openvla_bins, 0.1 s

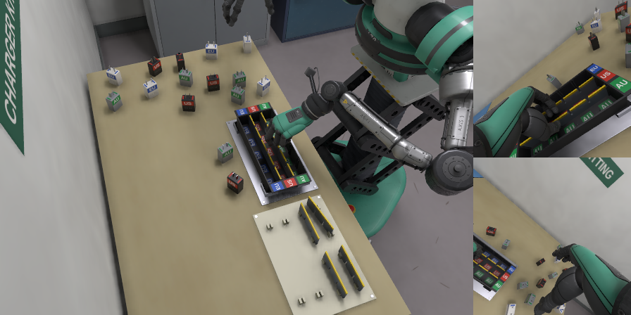R 38 -375 1046, 0 59 80, -92 32 -24, 96, tips 15 -12 123, 21 106 124, 4 106 125, -13 107 122, -28 104 102. L 121 -50 1138, -11 58 80, 96 -16 25, 14, tips 15 -33 125, 24 -61 125, 7 -62 125, -10 -40 64, -21 -39 58. Base. Camera 1751, 0 -59 -80

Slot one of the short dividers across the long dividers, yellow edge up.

128 128 128 128 128 128 255 128 128 128 128 128 128 128 128 128 128 128 128 128 128 128 136 140 116 128 128 127 36 128 128 128 128 128 128 128 128 128 128 128 129 128 128 128 128 128 128
